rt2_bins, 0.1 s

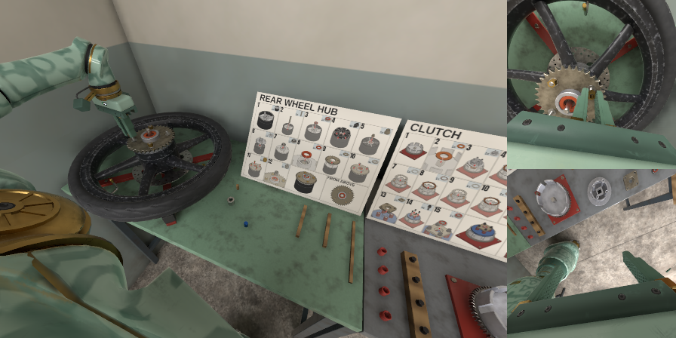R 313 -477 341, 1 1 -100, 1 -100 -1, 110. L 345 665 183, -1 0 -100, -17 99 0, 13. Base. Head 35 45. Camera 151 47 530, 58 41 -71, 57 -82 0

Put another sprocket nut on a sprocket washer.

0 128 128 128 128 128 128 0 128 128 126 128 128 128 238 128 128 128 128 128
